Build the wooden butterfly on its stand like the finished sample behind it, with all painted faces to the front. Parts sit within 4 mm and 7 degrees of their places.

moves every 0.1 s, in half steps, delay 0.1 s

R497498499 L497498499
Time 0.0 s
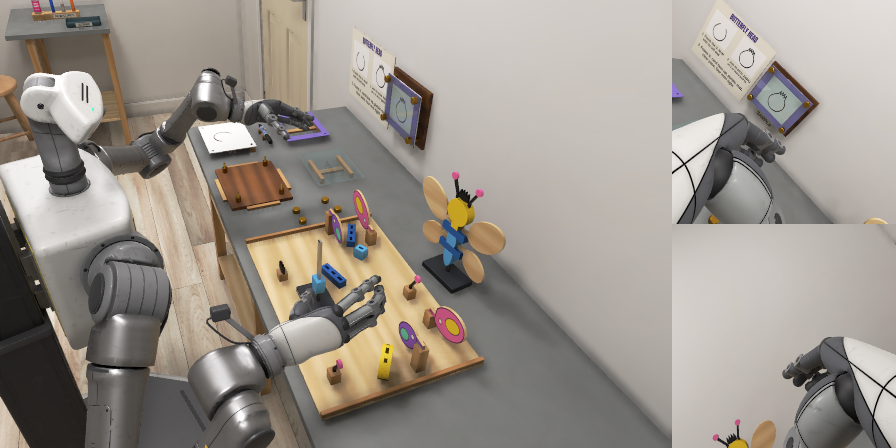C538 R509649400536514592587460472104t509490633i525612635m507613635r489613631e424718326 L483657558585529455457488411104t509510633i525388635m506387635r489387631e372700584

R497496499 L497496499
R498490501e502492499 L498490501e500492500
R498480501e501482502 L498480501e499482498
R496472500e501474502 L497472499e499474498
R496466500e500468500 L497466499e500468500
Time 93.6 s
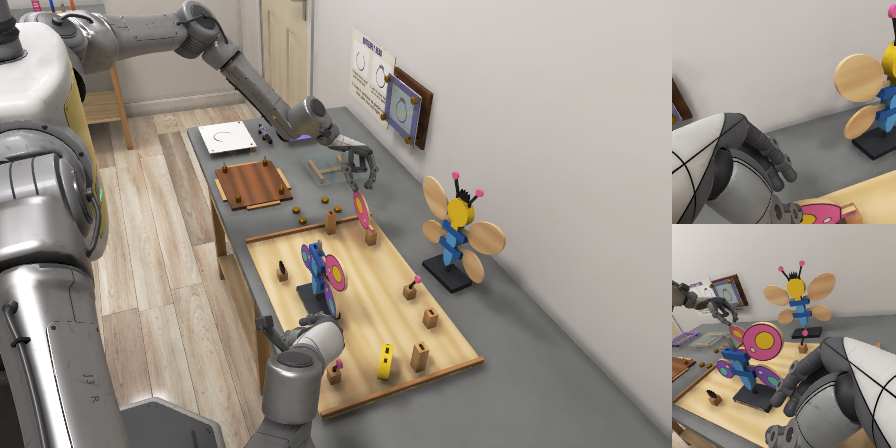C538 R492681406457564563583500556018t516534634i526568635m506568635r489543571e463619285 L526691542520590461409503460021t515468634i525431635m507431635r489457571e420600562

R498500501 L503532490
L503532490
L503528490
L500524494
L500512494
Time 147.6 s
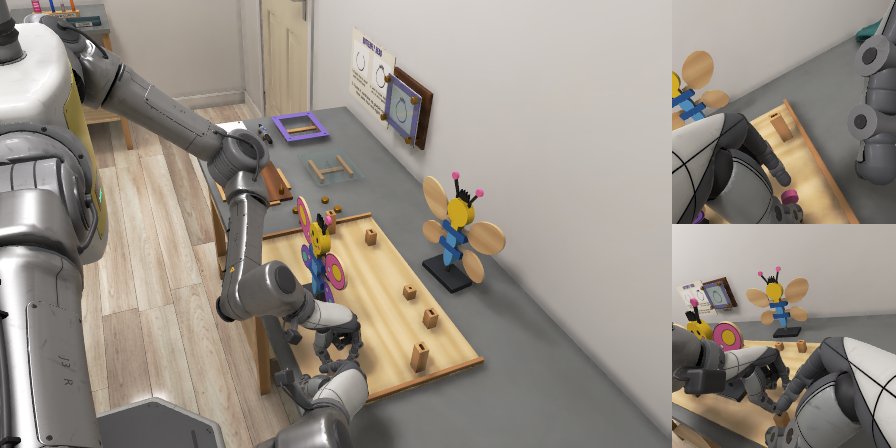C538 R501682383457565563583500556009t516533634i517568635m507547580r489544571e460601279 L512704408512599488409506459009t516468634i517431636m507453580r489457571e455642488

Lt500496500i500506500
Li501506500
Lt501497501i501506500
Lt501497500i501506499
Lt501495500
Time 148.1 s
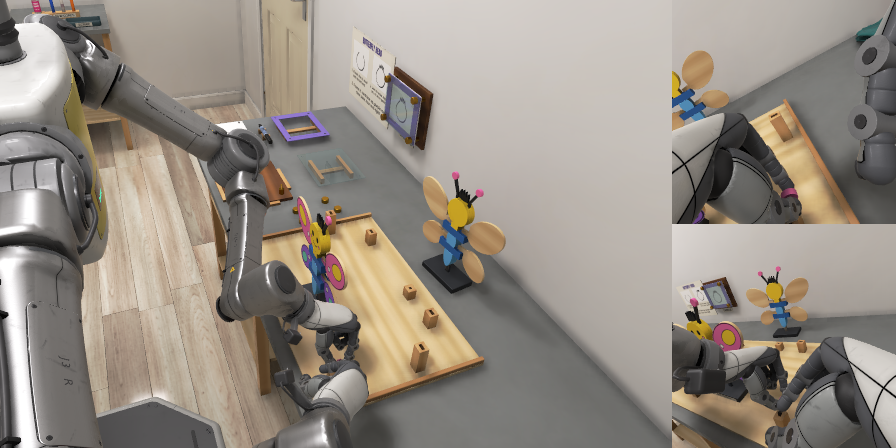C538 R501682383457565563583500556009t516533634i517568635m507547580r489544571e460601279 L512704408512599487409506459000t516462634i518440636m507453580r489457571e455642488

Lt500496498i500505498
Lt501490497i502510497m500500498r500500497
Lt501486495i502515494m500500496
Lt501486495r500500497
L496490501t502485495i503515494m500500497r500500497e506490500
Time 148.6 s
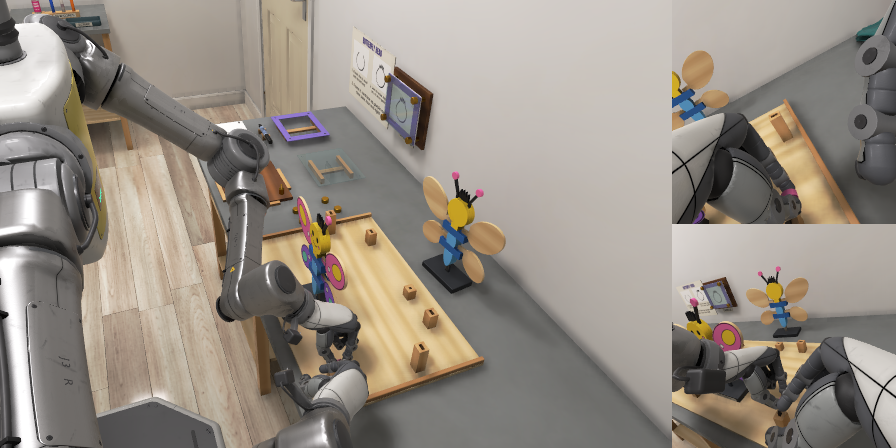C538 R501682383457565563583500556009t516533634i517568635m507547580r489544571e460601279 L512704408512599488409506459000t517461634i518443635m507453577r489457569e455642488

L496474501t501485495m500500497r500500497
L498460501t501485495m500500497r500500497
L498454501500502500500t501485495m500500497r500499497
L498448501500508500500t501485495m500500497r500499497e516472513
L498442501500520500500t501485495m500500497r500499497e520462524
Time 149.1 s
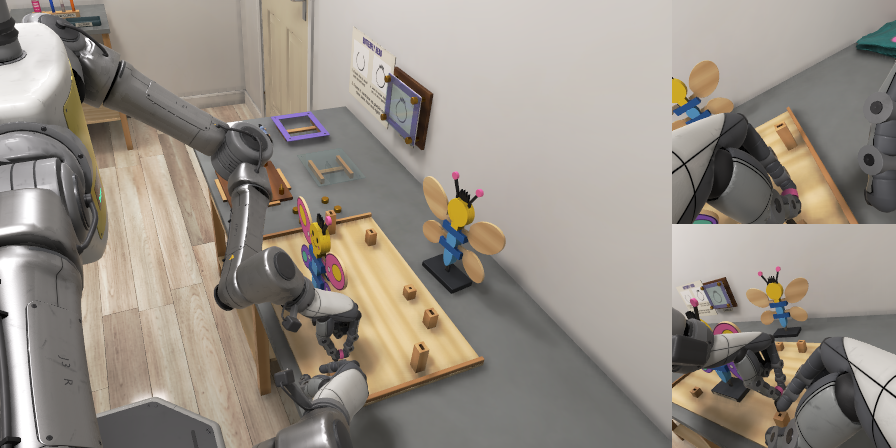C538 R501682383457564563583500556009t516533634i517568635m507547580r489544571e460601279 L512695408512598487408506461000t517461634i519443636m507453572r489456564e457639489

L499438503500528500500t501485495m500500497e520456535
L499438503500534500500t501485495m500499497r500499498e518452540
L499438503500538500500e517448543
L498438501499538503500e516446541
L498438501498538501500e514446540
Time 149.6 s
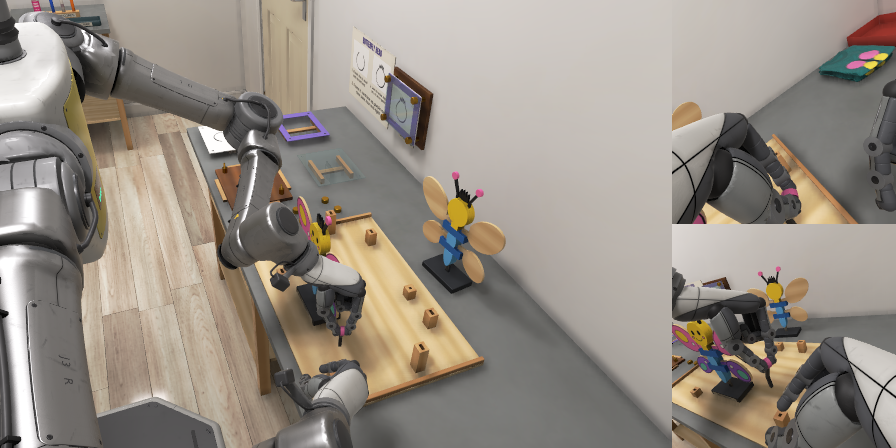C538 R501682383457564563583500556009t516533634i517568635m507547580r489544571e460601279 L512679408507599485401506489000t517461634i519443636m507452568r489454561e462627499

L498438501498538501500e511444539
L501438502498538501500e510442537
L501438502500538500500e509440533
L499438503500538500500e507438529
L498438501498538501500e507432528
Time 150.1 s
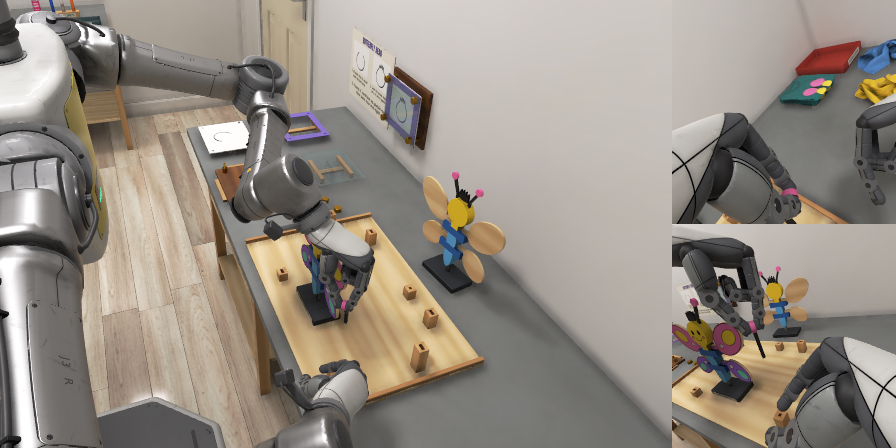C538 R501682383457565563583500556009t516533634i517568635m507547580r489544571e460601279 L512662408501599483403506525000t517461634i519443636m507452568r489454560e465611509

L498438501498538501500e505432524
L499438503499538503500
L499438503499538503500
L501438502498538501500
L499440503500538500500
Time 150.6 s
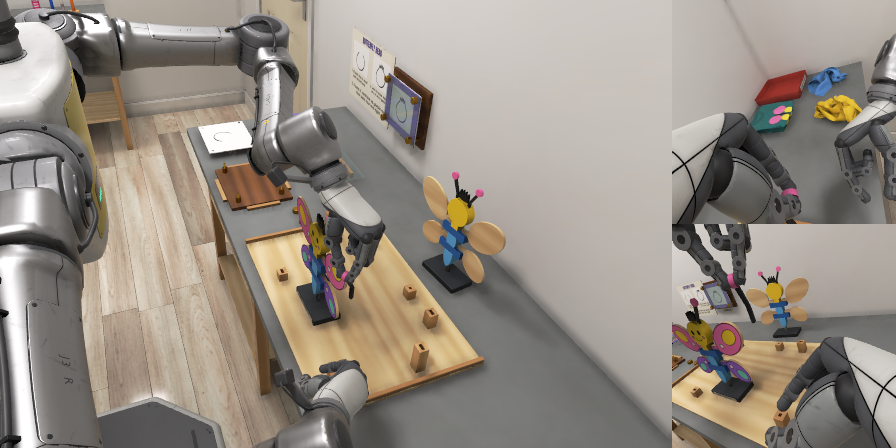C538 R501682383457564563583500556009t516533634i517568635m507547580r489544571e460601279 L512645408494598483419505559000t517461634i519443636m507452568r489454560e466592516

L498442505500538500500
L495446510501538502500
L494454517501538502500
L494468517498528501500
L495486510498512501500
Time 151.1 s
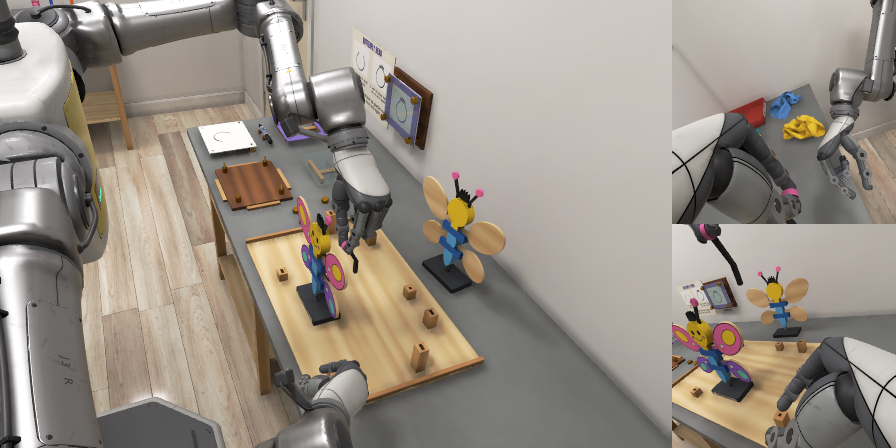C538 R501682383457564563583500556009t516533634i517568635m507547580r489544571e460601279 L512632410488598486444505583000t517461634i519443636m507452568r489454560e465571517

hold
hold
hold
hold
L493492520500516500500
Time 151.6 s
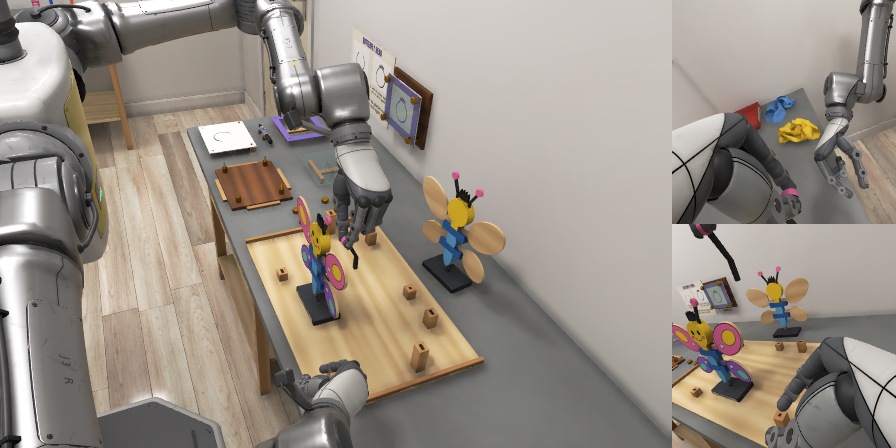C538 R501682383457564563583500556009t516533634i517568635m507547580r489544571e460601279 L512631411488598486447505585000t517461634i519443636m507452568r489454560e465570518

L488486539500534500500
L484488552500538500500
L483494556500538500500
L483498560501540502500
L483498560501540502500t504485495i501514495r499499500
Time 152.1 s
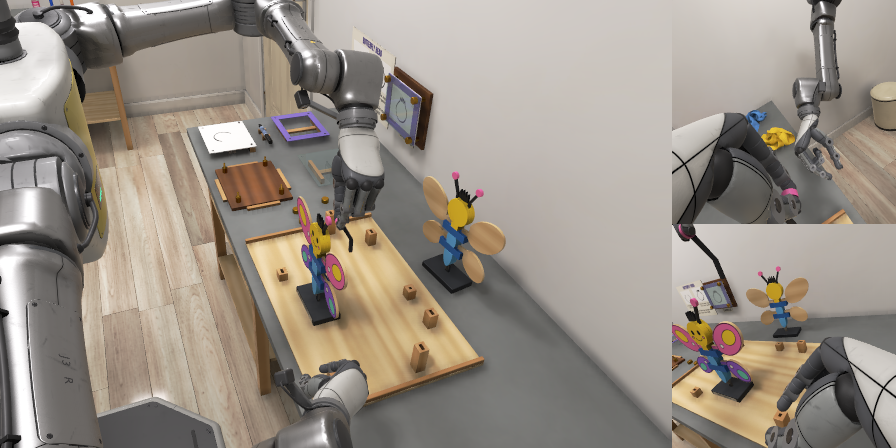C538 R501682383457565563583500556009t516533634i517568635m507547580r489544571e460601279 L509629423485598491474505597000t517461634i519443636m507452568r489454560e462574523

L482498559501540502500
L482498559501538502500e497520508
L482500559501538502500e496512506
L483500560501540502500
L483498560503540501500
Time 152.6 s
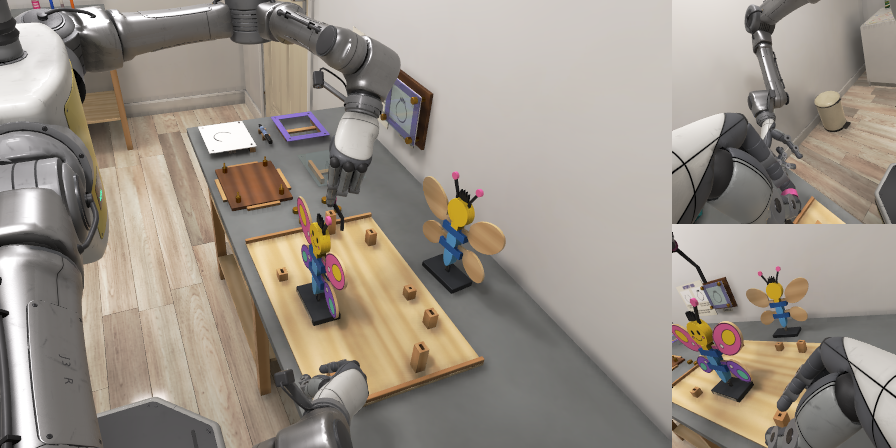C538 R501682383457565563583500556009t516533634i517568635m507547580r489544571e460601279 L504629439482598497511505599000t517461634i518443636m507452568r488454560e460580528

L482498559503538501500
L482498559503538501500
L482500559503540501500
L482500559501540502500e503502497
L480500559501538502500e503498501
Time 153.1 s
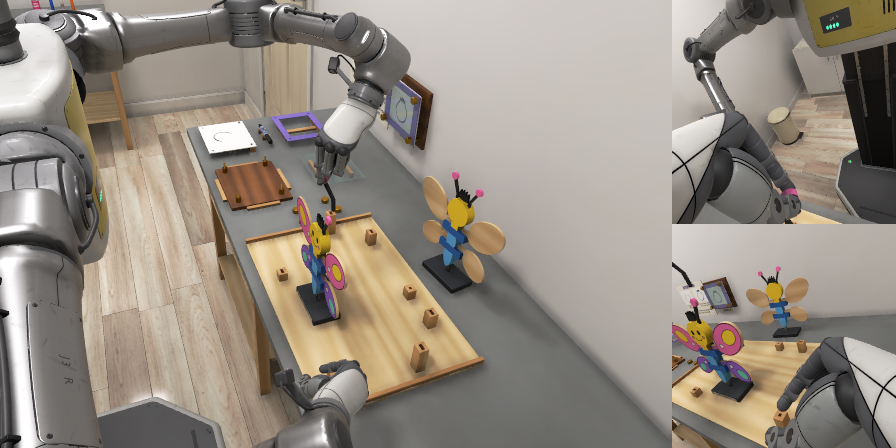C538 R501682383457565563583500556009t516533634i517568635m507547580r489544571e460601279 L501629455482598504546505589000t517461634i518443636m507452568r488454560e459583530

L481500561503538501500
L483500560503538501500
L483504554503540501500
Re505500502 L484512547503540501500e504490494
L489526532503538501500e509474486
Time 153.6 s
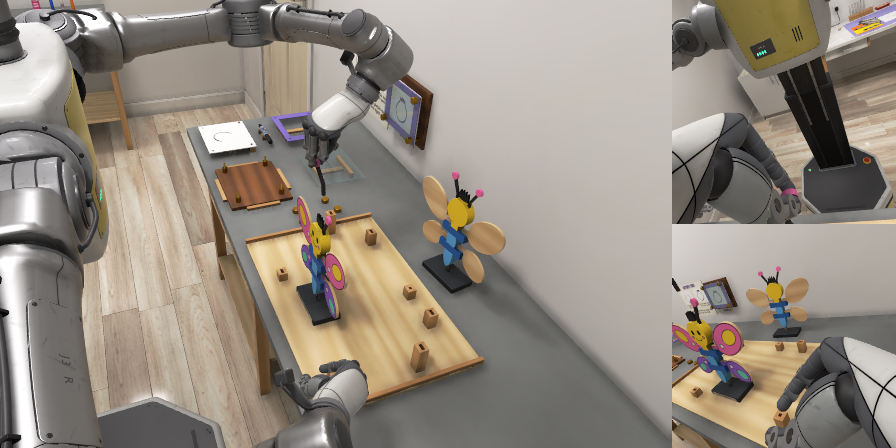C538 R501682383457565563583500556009t516533634i517568635m507547580r489544571e460601279 L496630470484598510575505567000t517461634i518443636m507452568r488454560e458583531

L493538520502538499500e515472477
L493548509502536499500e519484471
L494548502502530499500e517496472
L498540501502518499500e515504477
L497534503502508499500
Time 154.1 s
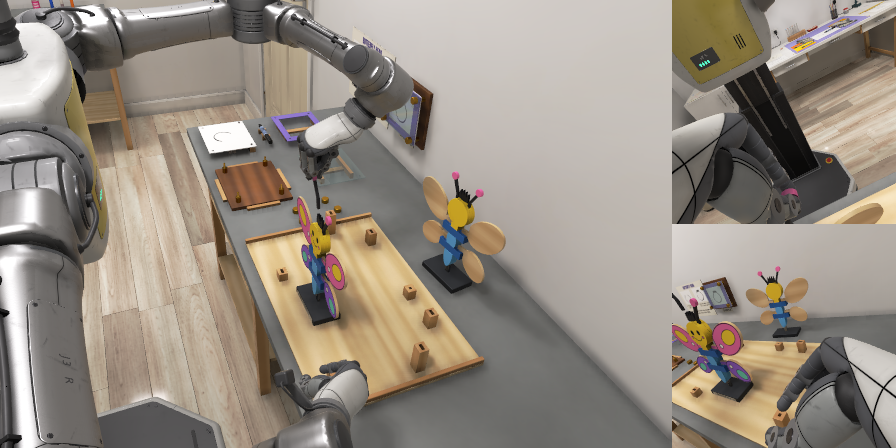C538 R501682383457565563583500556009t516533634i517568635m507547580r489544571e460601279 L496642474488598516592504540000t517461634i518443636m507452568r488454560e461578527

L494520502
hold
L496498501
hold
hold
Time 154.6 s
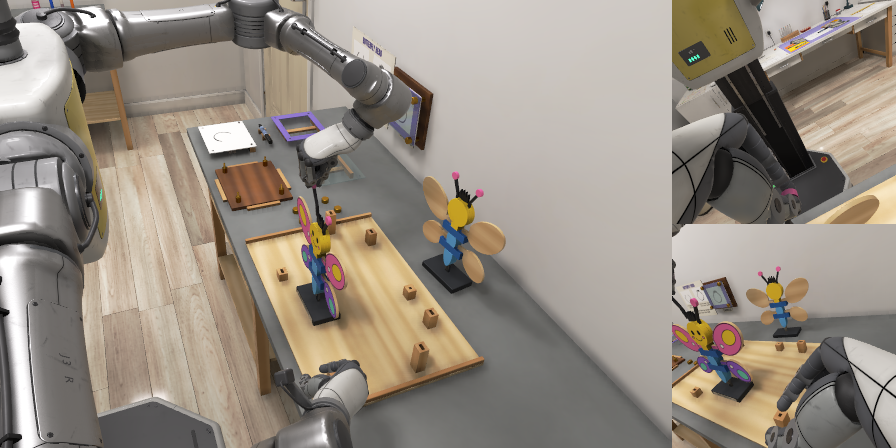C538 R501682383457565563583500556009t516533634i517568635m507547580r489544571e460601279 L495646474489598516592504538000t517461634i518443636m507452568r488454560e461580526

L498498501
L498498501499500503500
L498500501498496505500
L498500501498492507500
L499500503498492507500
L499500503498494505500
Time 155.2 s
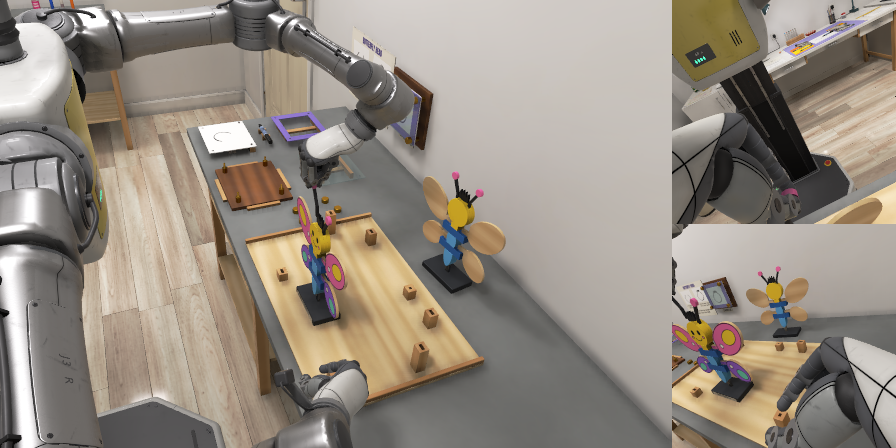C538 R501682383457565563583500556009t516533634i517568635m507547580r489544571e460601279 L496646474485598515591508541000t517461634i518443636m507452568r488454560e462581525

L498500501
hold
hold
L497502499
L497506497
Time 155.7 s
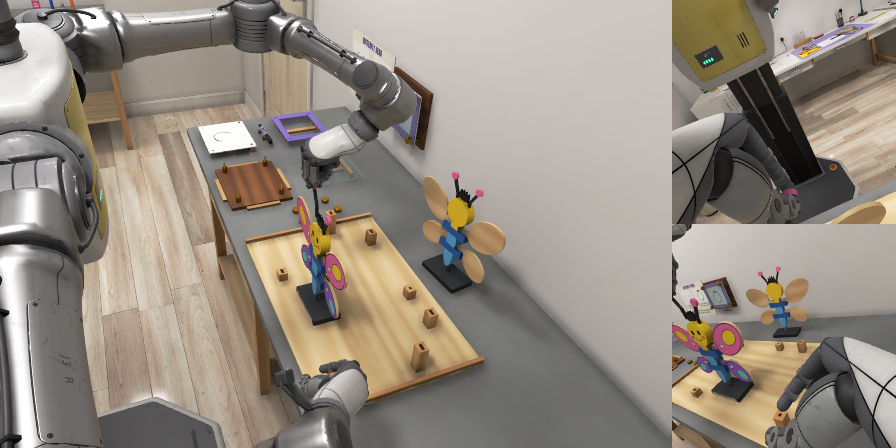C538 R501682383457565563583500556009t516533634i517568635m507547580r489544571e460601279 L496646474482597514590510543000t517461634i518443636m507452568r488454560e462582525

L497510497
L497510497
L497510499
L498510501
hold
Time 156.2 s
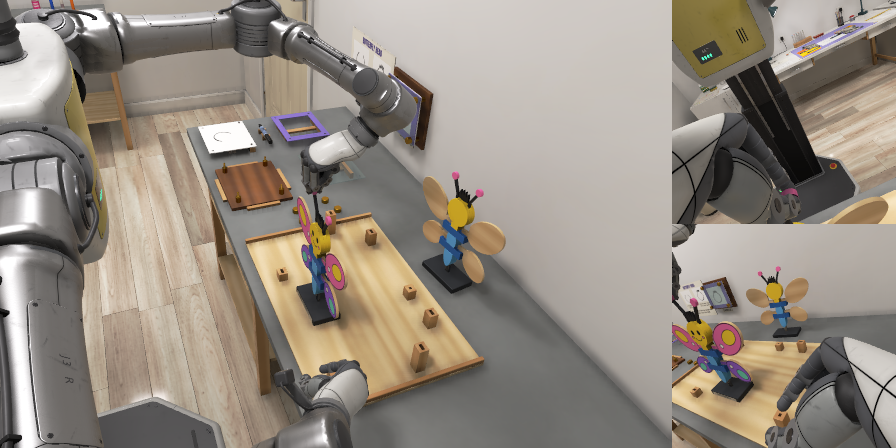C538 R501682383457565563583500556009t516533634i517568635m507547580r489544571e460601279 L496649473482597514590510543000t517461634i518443636m507452568r488454560e463584524

hold
hold
hold
L496506501
L496512501
L496516501500498500500
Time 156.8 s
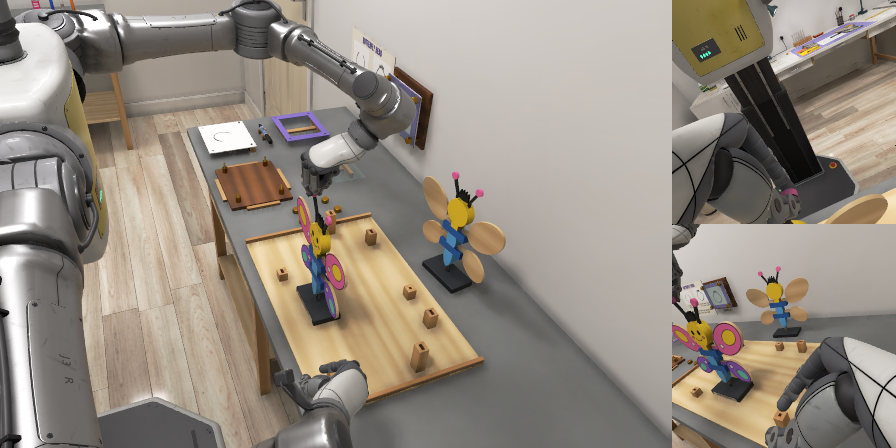C538 R501682383457565563583500556009t516533634i517568635m507547580r489544571e460601279 L496651473482597514590510543000t517461634i518443636m507452568r488454560e463585524

L496518501
hold
hold
hold
L498500501t503489497i502511496
Lt501496499i501504499
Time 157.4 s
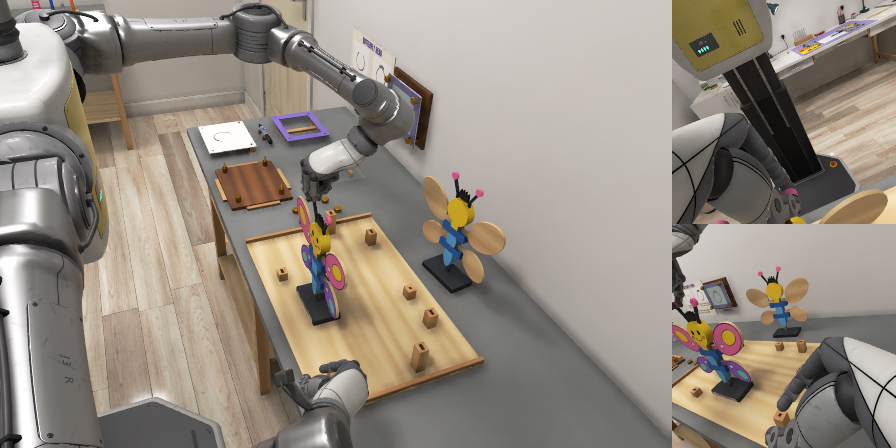C538 R501682383457565563583500556009t516533634i517568635m507547580r489544571e460601279 L496653473482597514589510544000t517461634i518443636m507452568r488454560e463587524

Lt500501500i500499500
hold
Lt500501500i500499500
L496498501t500501500
Lt500503500i500497500
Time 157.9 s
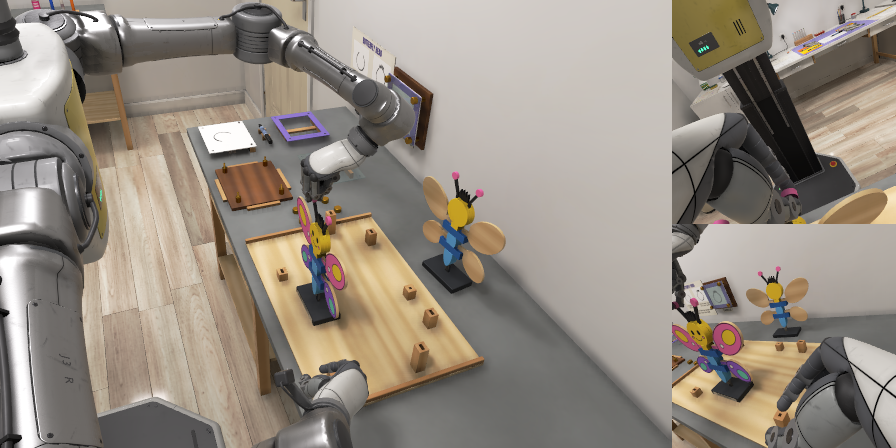C538 R501682383457565563583500556009t516533634i517568635m507547580r489544571e460601279 L496654473482597514589510544000t516462634i518441636m507452568r488454560e463588524

Lt499506500i499492499m500500502r500501503
Lt498509500i498489499m500500505r500501506
Lt498510500i498488500m500503506
Lt498509500i499490500m500501507r501501506
Lt499504500m500499505r501501505
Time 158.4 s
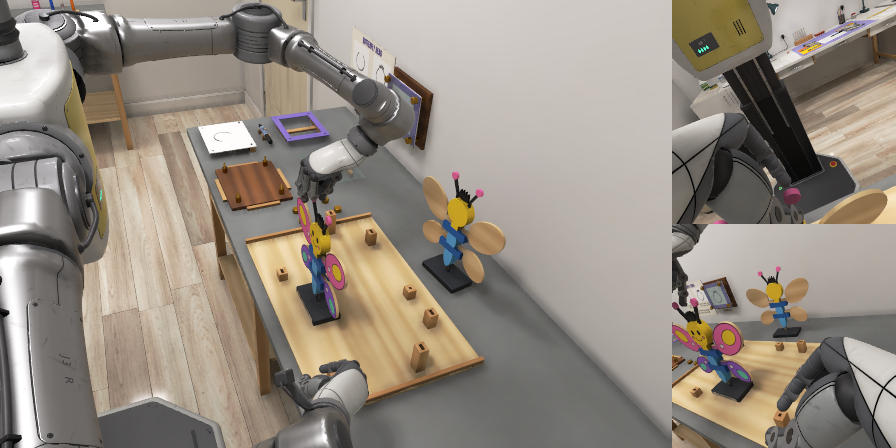C538 R501682383457565563583500556009t516533634i517568635m507547580r489544571e460601279 L496653473482597514589510544014t515472634i516430635m507453573r488455566e463587524

Lt500501500m500499504r501502504
Lt500499500r500501502
Lm499500502
Lt500499500m499500502
hold
Lm500500501
L498496501
L497478499
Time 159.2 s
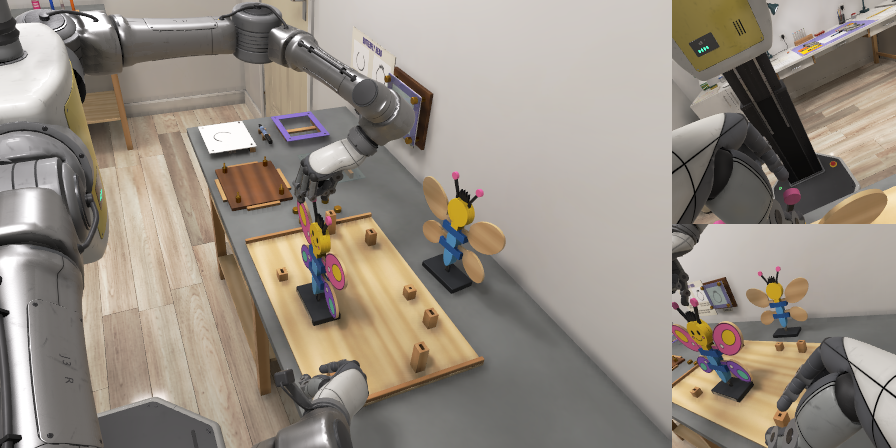C538 R501682383457565563583500556009t516533634i517568635m507547580r489544571e460601279 L496653473482597514589510544020t514475634i516424635m506453580r489457571e463587524

L496458501e502472499
L489442521e489462515
L480432542e482456531
L476432554
L477438556
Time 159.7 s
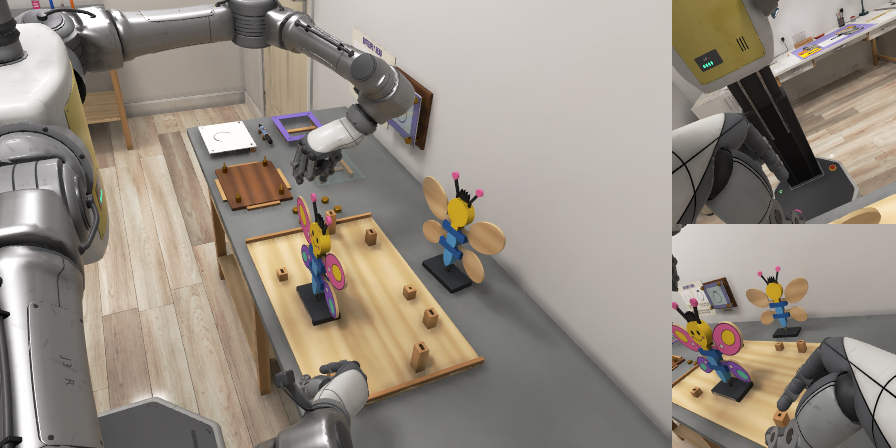C538 R501682383457564563583500556009t516533634i517568635m507547580r489544571e460601279 L494642477482597514589510544020t514475634i516423635m507453580r489457571e460579528

L481454544
L486470529
L492484512
hold
hold
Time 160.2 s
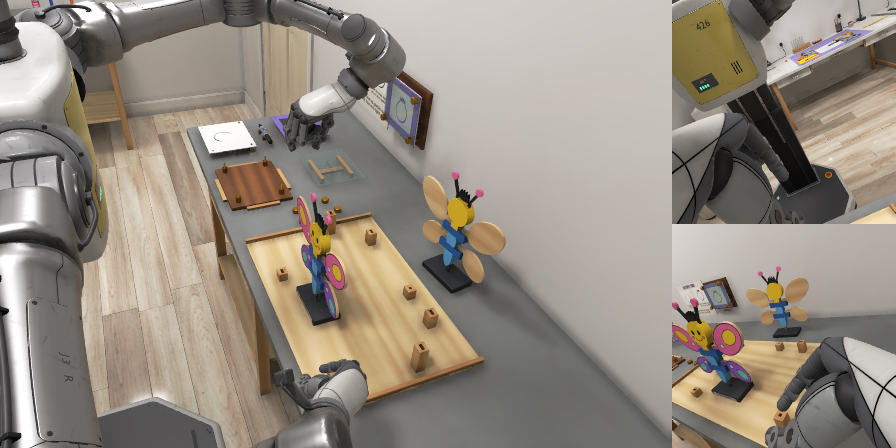C538 R501682383457564563583500556009t516533634i517568635m507547580r489544571e460601279 L491631487482597513589510544020t514475634i516423635m507453580r489457571e454573536

hold
hold
hold
L496498501
hold
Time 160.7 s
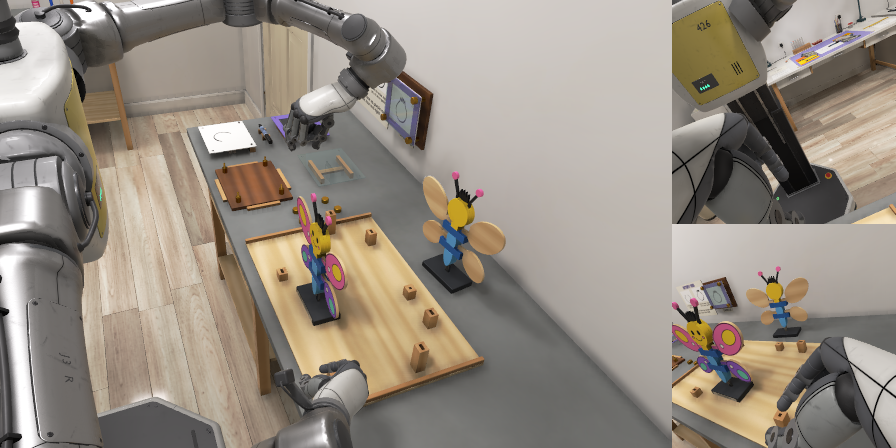C538 R501682383457565563583500556009t516533634i517568635m507547580r489544571e460601279 L491631487482597514589510544020t514475634i516423635m507453580r489457571e454573536

hold
hold
hold
hold
hold
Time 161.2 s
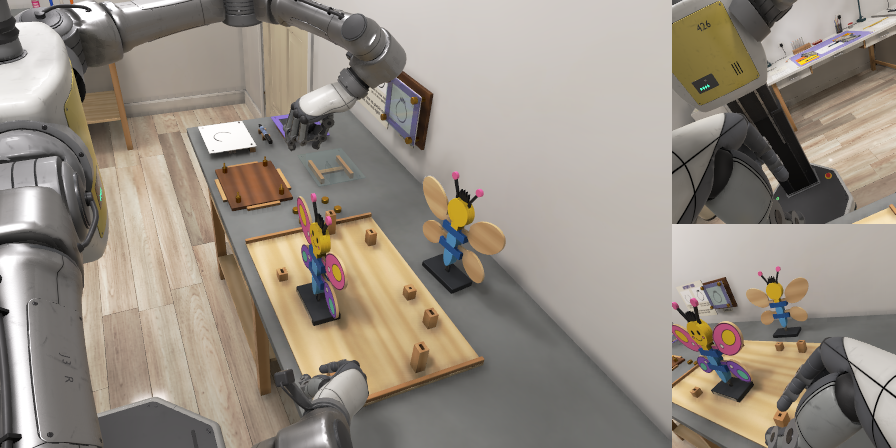C538 R501682383457565563583500556009t516533634i517568635m507547580r489544571e460601279 L491631487482597514589510544020t514475634i516423635m507453580r489457571e454573536

done
